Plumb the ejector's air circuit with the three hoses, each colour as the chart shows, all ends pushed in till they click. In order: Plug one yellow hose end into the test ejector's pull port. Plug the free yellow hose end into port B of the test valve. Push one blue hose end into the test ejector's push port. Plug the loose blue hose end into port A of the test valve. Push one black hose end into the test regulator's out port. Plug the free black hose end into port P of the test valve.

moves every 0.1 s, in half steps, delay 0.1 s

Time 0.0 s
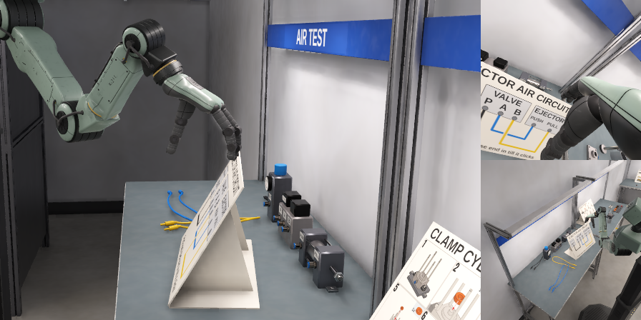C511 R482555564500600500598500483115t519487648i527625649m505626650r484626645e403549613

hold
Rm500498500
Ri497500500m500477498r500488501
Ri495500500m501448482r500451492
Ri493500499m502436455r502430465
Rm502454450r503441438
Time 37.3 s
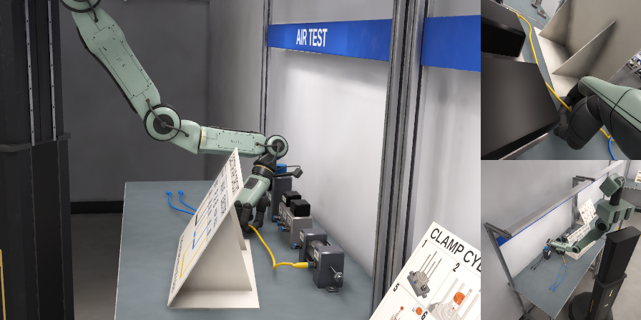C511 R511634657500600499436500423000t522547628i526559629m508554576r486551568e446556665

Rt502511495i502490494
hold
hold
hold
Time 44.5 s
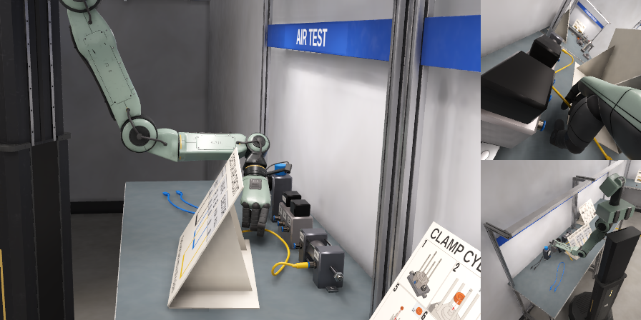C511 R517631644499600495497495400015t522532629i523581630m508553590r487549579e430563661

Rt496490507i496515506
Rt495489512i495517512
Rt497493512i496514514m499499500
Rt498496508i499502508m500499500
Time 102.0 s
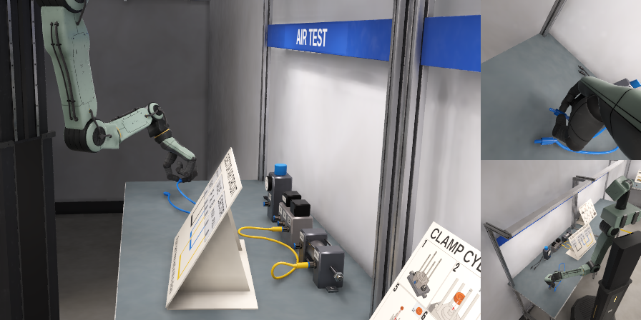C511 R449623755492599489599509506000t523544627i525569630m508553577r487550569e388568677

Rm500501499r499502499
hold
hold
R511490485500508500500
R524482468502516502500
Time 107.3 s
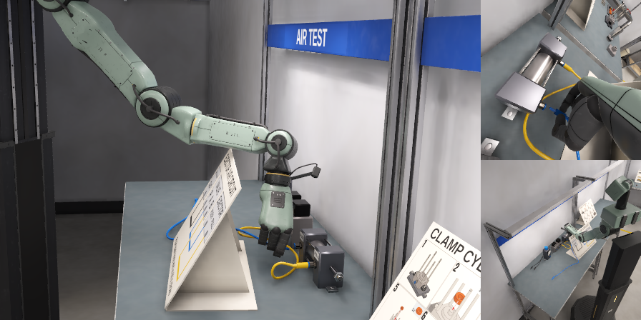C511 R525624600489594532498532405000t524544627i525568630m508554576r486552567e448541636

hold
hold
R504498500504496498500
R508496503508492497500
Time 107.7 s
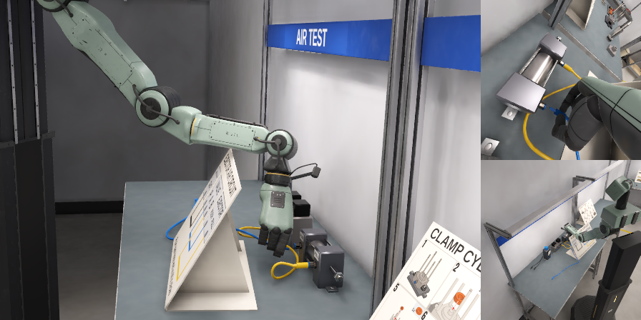C511 R525624600489594533499533406000t524544627i525568630m508554576r486552567e448541636

R510494503508492497500t500517492
R510494501508494499500
R510498501
R508500503502498500500
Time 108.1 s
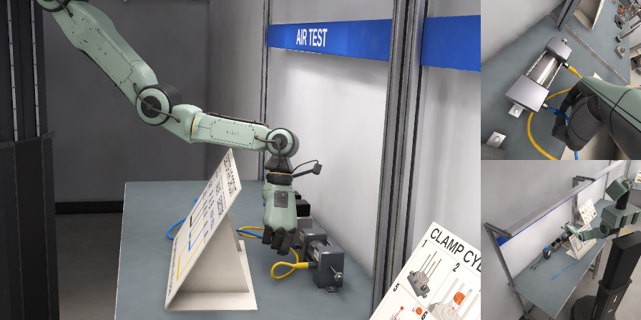C511 R528623601488592538504538408000t524544627i525568630m508554576r486552567e449540635

R510500503
R510498501
hold
R504500500
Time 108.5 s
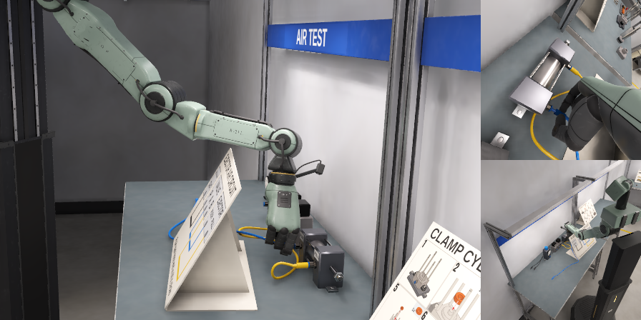C511 R529623601488592538504539408000t523544627i525568630m508554576r486552567e451537634

hold
hold
R508500503
R514500503
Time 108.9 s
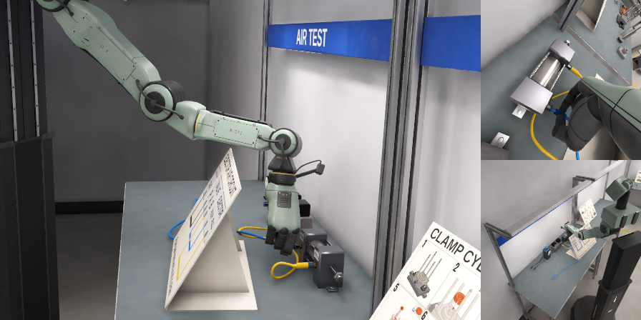C511 R529623601488592538504539408000t523544627i525568630m508554576r486552567e451537634

R518498505
R519498507i505478483
R521498508496500498500
R521496510492498497500
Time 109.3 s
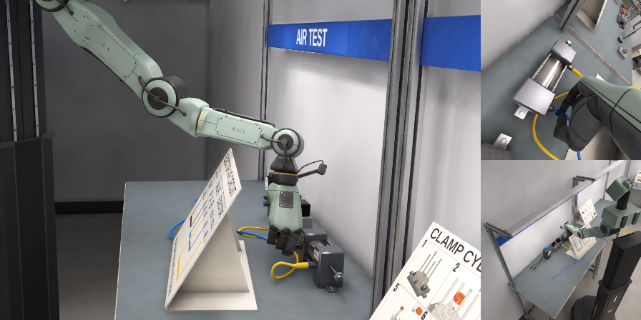C511 R530623601488592538504539408000t521544627i525568630m508554576r486552567e454535634

R519496509484498497500
R519496511478498494500t505520488i504480487
R521496514474498494500
R521496512478498494500
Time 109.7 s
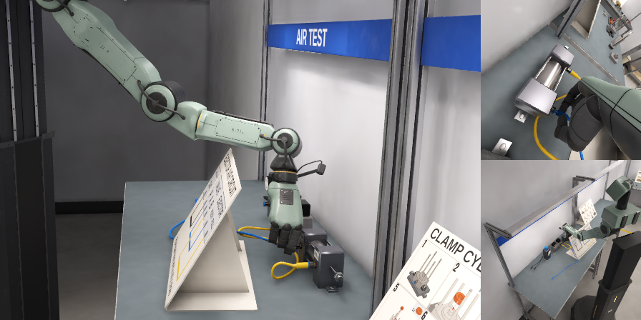C511 R531623601490596526504527404000t519545627i525569630m508554576r486552567e452538638

R521496510496498498500
R521496508516498503500
R521498508526496506500
R521496508528496504500
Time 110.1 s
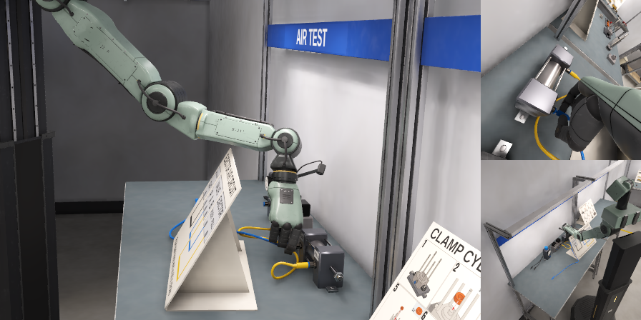C511 R532624601490595528504529404000t519545627i525569630m508554576r486552567e452538638

R519496507518498501500
hold
R519494509
hold
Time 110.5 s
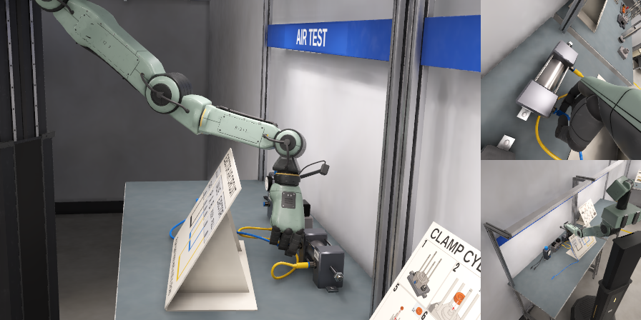C511 R532624602489592538503539408000t518545627i525569630m508554576r486552567e456532633

hold
R512492507
R504490506
R505490510
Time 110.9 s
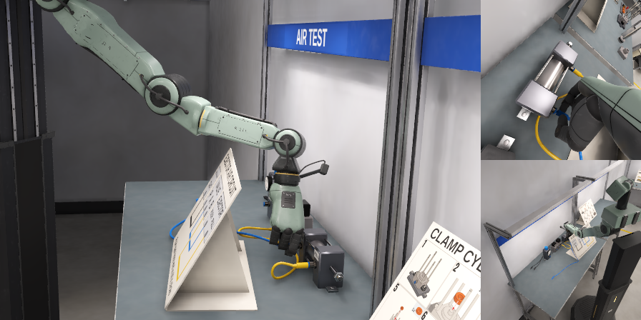C511 R532623602489592538504539408000t519545627i525569631m508554576r486552567e455533634

R509490513
R511490513496498500500
R515490513490498499500
R517490513484498497500
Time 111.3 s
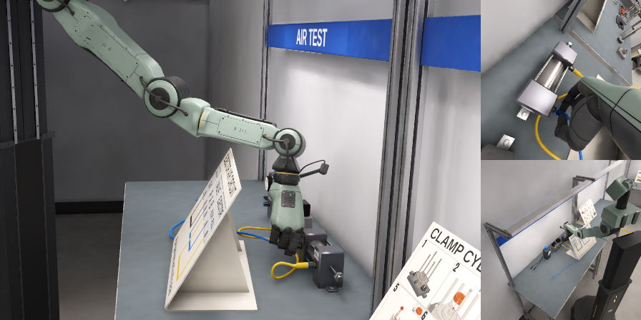C511 R532623602488592537503537407000t519546627i525570631m508554576r486552567e454535634

R517488513478498494500
R517490513474496494500
R519490513476496494500
R519492513494498498500
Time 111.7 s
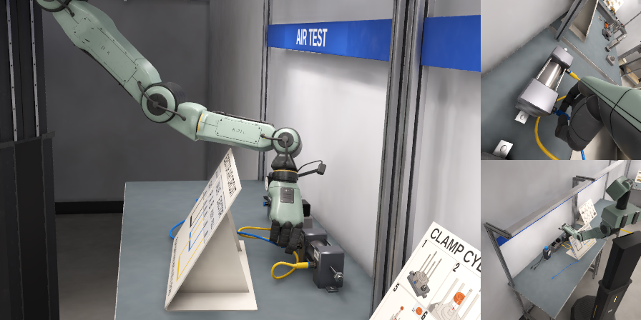C511 R532623602491597522504523403000t519546627i524570631m508554576r486552567e452539639

R519494511516498501500
R519494507526496504500
R520494505526496504500
R519492507518498501500
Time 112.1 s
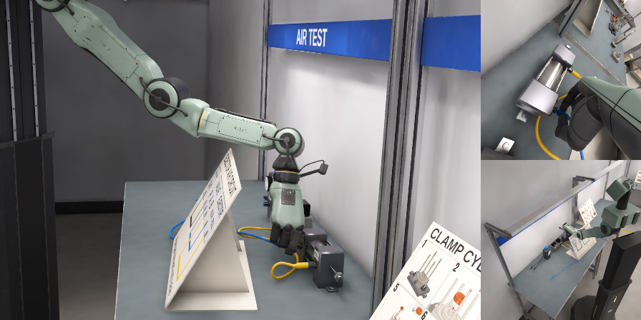C511 R532623602489594533504534406000t519546627i524570631m508554576r486552567e454536637

hold
hold
hold
R510496507
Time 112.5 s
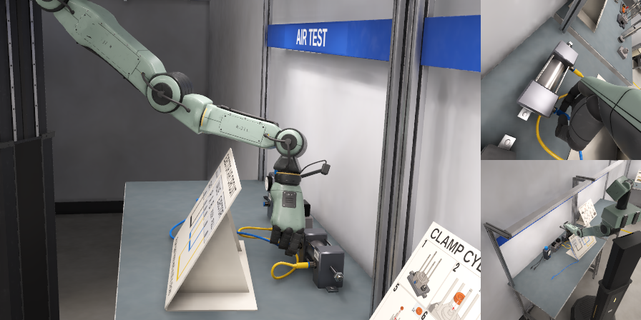C511 R532623602488591539503539408000t519546627i524570631m508554576r486552567e456532633

R504500504
R506500506
R509498509
R513498511496498500500
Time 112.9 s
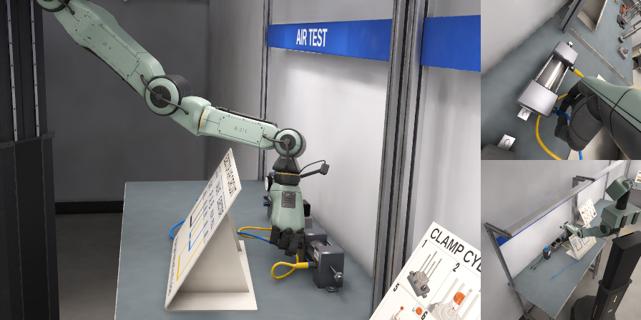C511 R532623602489592538504539408000t520546627i525570631m508554576r486552567e455533634

R515498511492498497500
R517496511484496497500
R517496511478496496500
R517496511474498494500
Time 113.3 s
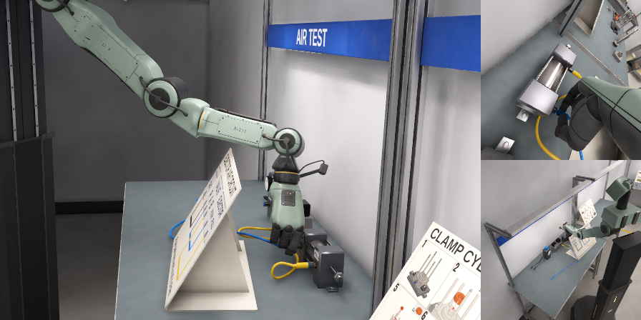C511 R532623602489595531504531405000t519546627i524570631m508554576r486552567e454535636

R517496511476498494500
R519498509496498500500
R519500507516498503500
R520500505526496504500
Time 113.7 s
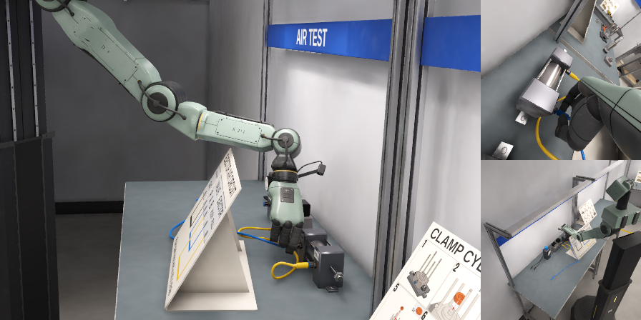C511 R532624602491597523504524403000t519546627i524570631m508554576r486552567e452539640

R520498505528496504500
R518496507518498501500
hold
hold
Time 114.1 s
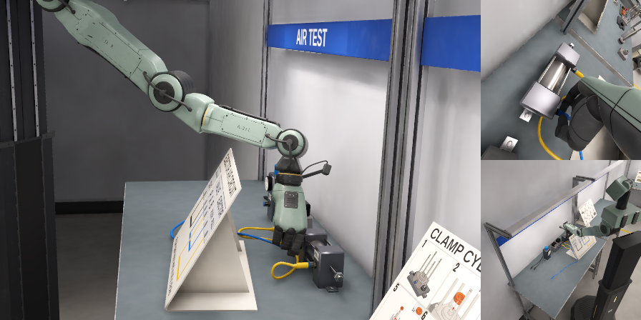C511 R533624602489592538504539408000t519546627i525570631m508554576r486552567e457531634

hold
R506498504
R498500500
R496500500
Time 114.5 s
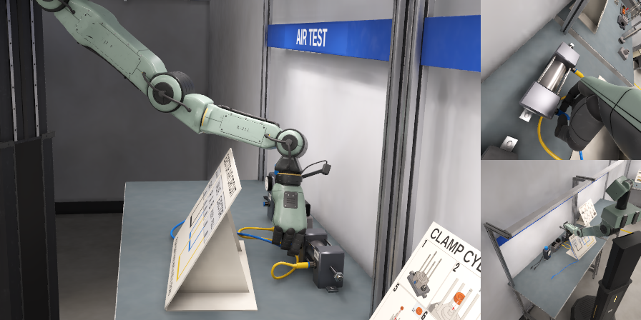C511 R533624602489592538504539408000t520546627i525570631m508554576r486552567e457531634

R494500500500498502500
hold
R494500500
hold
hold
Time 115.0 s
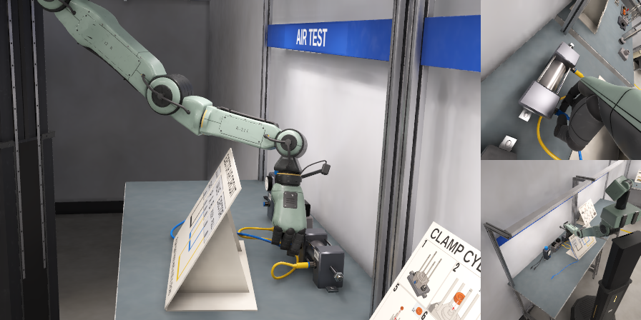C511 R533624602489592538505539408000t521545627i525569631m508554576r486552567e455533634

R498500500t502510495i502489494
R500500500t499500500i500499500
R498490500t500499500i500501500
R496480498i499500500
